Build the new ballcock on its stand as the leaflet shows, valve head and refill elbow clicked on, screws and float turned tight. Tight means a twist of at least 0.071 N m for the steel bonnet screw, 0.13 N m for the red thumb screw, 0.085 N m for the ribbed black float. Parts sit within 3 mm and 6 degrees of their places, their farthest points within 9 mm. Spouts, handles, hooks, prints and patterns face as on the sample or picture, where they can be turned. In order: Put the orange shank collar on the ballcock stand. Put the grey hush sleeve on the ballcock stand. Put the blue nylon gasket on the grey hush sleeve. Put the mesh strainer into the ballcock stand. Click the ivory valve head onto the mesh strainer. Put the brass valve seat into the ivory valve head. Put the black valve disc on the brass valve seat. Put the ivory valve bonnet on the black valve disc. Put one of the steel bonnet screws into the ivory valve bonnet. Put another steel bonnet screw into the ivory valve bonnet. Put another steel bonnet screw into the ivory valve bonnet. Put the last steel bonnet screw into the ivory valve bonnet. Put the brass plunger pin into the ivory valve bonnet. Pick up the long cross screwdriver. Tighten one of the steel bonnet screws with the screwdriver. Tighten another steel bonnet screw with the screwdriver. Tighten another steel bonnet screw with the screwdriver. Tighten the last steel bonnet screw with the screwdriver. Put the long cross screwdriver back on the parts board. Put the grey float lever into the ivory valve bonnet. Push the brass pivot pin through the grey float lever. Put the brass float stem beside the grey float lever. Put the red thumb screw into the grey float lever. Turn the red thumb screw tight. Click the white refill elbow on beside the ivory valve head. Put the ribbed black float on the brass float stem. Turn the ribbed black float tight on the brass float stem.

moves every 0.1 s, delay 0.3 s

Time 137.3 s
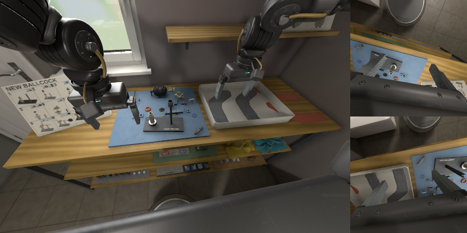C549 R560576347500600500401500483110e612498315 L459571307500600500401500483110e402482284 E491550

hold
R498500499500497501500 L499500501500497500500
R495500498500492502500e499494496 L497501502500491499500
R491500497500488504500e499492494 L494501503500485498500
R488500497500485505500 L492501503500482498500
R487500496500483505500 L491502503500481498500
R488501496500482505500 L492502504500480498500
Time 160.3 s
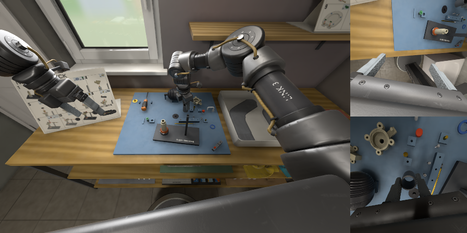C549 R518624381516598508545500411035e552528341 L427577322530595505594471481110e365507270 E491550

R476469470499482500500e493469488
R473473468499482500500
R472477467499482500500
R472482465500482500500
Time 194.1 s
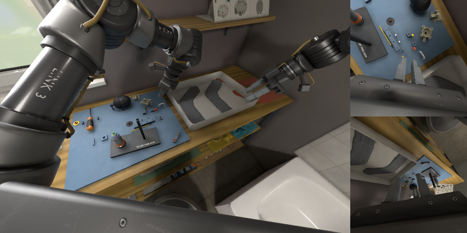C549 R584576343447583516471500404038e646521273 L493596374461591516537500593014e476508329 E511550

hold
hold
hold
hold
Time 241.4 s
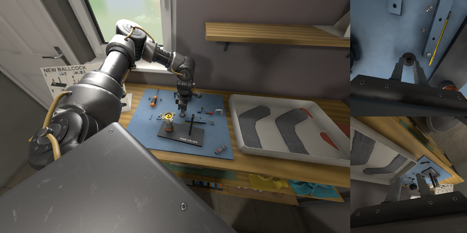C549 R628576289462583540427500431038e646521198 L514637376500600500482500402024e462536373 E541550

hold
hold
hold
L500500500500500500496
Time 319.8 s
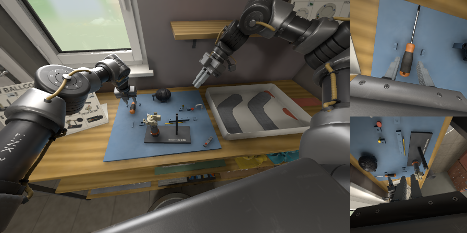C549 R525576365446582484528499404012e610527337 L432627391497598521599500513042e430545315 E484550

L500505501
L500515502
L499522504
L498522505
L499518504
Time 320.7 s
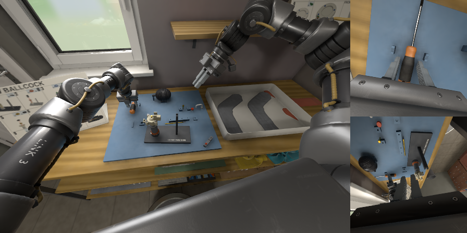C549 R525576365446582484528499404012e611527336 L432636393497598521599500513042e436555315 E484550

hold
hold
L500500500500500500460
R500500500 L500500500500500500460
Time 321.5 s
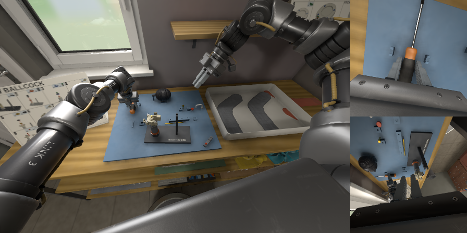C549 R525576365446582484528499404012e611527337 L432638393497598521599500513032e438558315 E484550

R495496496504497501534 L500489500
R490492491508493503500 L501478498500499499500
R486488487512490505500 L504470492499495497500
R484487485513489506500 L509468483498490495500
R482486485514488506500 L513466477498487493500
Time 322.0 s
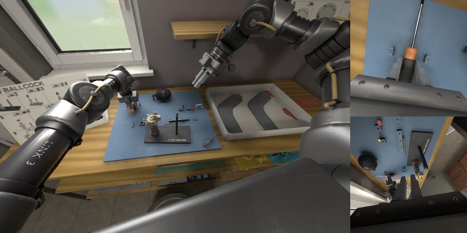C549 R523575364446582485531503405018e611527336 L432636393497598521599500513032e437557315 E484550

R482486486514487505500 L515466474497485491500
R482486486515488505500e501493497 L515468472496484490500
R482486485515488505500 L516468472496484490500
R483486485515488505500 L516467472495484491500
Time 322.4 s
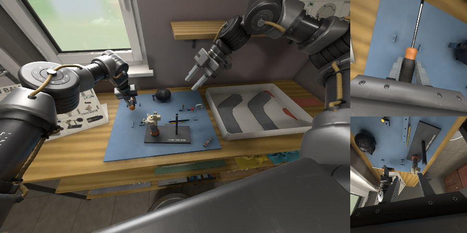C549 R517570358441580491545523414046e612527335 L436623387502598519596493528032e426543314 E484550

R483486485515488505500 L516467472495484492500e479476489
R483487485515489504500 L516469472494484492500e482473488
R483486485515489504500 L516469472494484491500e483472487
R482486485515488504500 L516468472494483491500e485474487
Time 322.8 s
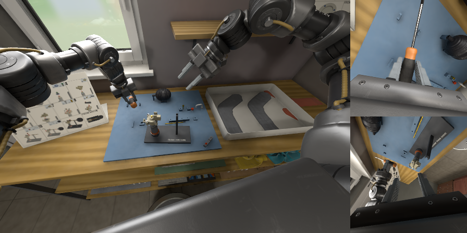C549 R510564352436577498556544430046e612524335 L443609375511598515585483549032e412534310 E484550

R483487486515489504500 L515469472493483492500e486480488
R483486486516489503500 L516469472493484492500e488480488
R483486485516489503500 L516469472492484492500e488481487
R482486485516489503500 L516469472492484492500e489482487
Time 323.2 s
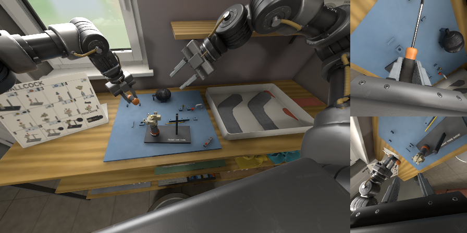C549 R503558346432573503563560451046e610521335 L449596364519598511569479569032e405522305 E484550

R482486485516490503500 L516468473492484492500e490481487
R483486485517490502500 L516468473492485493500e491483487
R483486485517490502500 L516468473491485493500e491487488
R483486486517491502500 L515469473491485493500e492485487
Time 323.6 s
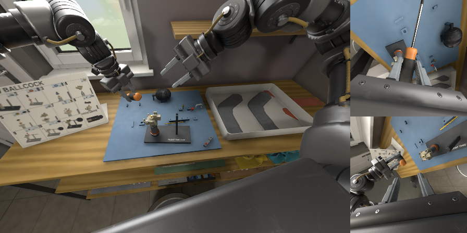C549 R494552339428568510566573480046e606516336 L457581352528596507547480586032e399513298 E484550

R483487486516491502500 L515469474491485494500e492484487
R482494490512493501500 L513474478493488495500e494489490
R482501494508495500500 L510480483494491496500
R487503499504498500500 L506489491496495497500
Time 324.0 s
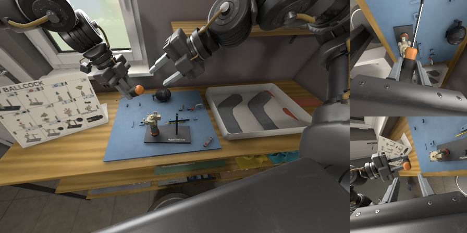C549 R488547334425564515565576504046e601512336 L462570342535593503528486595032e396508294 E484550

L502495497
L501499499499499500500
hold
L501500499500500500500
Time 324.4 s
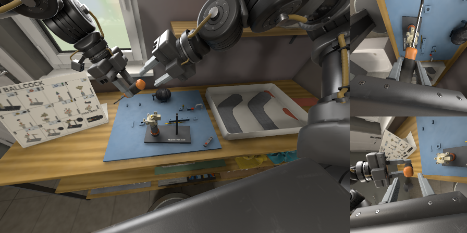C549 R482547332423562517564575515046e595509337 L466563336540592501516492598032e394505291 E484550

hold
hold
hold
hold
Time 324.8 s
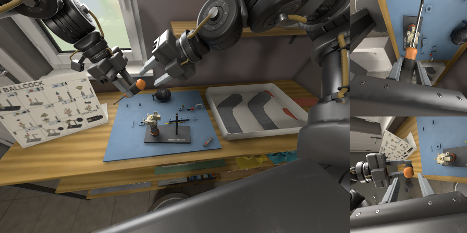C549 R482547332423562517564575515046e594509337 L466563336540592500516493598032e394505291 E484550

L500499500
hold
R495505501
R485513504498501499500
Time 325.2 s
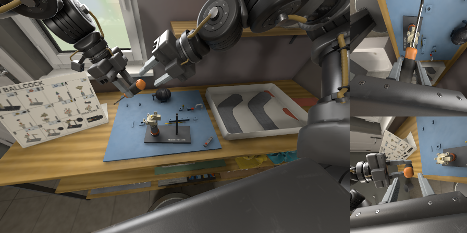C549 R482547332423562517564575515046e595509337 L466563336540592500516493598032e394505291 E484550

R478519506
R475520506
R478518505
R482514503
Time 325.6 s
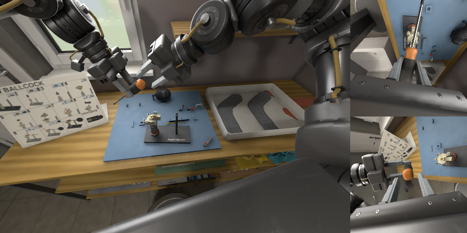C549 R478550333424563516565575514046e591510339 L466563336540592500516493598032e394505291 E484550

R489509502
hold
R500501500
hold
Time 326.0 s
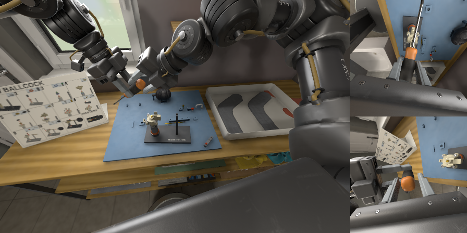C549 R470557335424563516565575513046e581515344 L466563336540592500516493598032e394505291 E484550

hold
R500500500500500500460
R500500500500500500460
R500500500500500500460
R501500500500500500471
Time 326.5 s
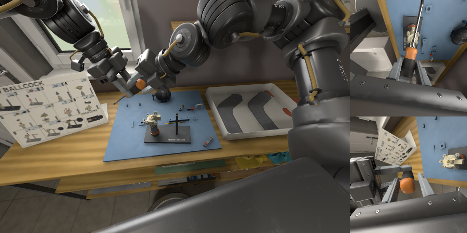C549 R470557335424563517565575513046e580515344 L466563336540592500516493598032e394505291 E484550

hold
hold
L499500499500500500514
hold
hold
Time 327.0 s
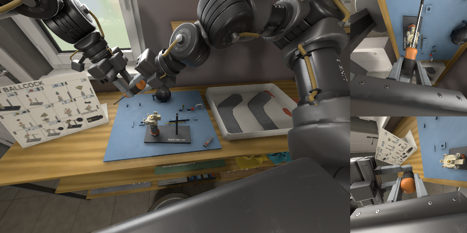C549 R469557335424562516564575513028e581515344 L466563336540592500516493598032e394505291 E484550

L500499500
hold
L501500500
hold
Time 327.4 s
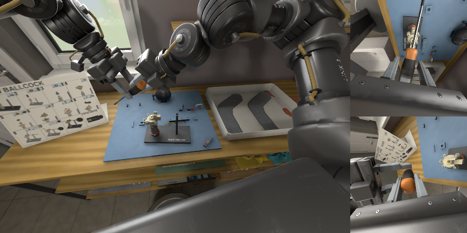C549 R470557335424563516565575513028e581515344 L466563336540592500516493598046e394505291 E484550

hold
hold
L496492500500500500540
L493484500500500500540
L491477499500500500540e500482488
